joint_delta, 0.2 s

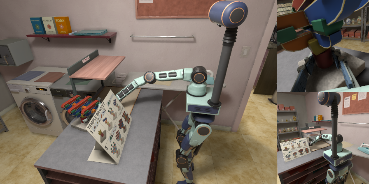R joints 3 94 34 41 87 35 39, 848 309 54, 63 76 -18, 77 -64 0, 50. Torso joints 431. Base. Camera 182 1160 844, 22 -84 -50, -97 -24 -3

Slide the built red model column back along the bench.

R505496506510506504488486 B500500500
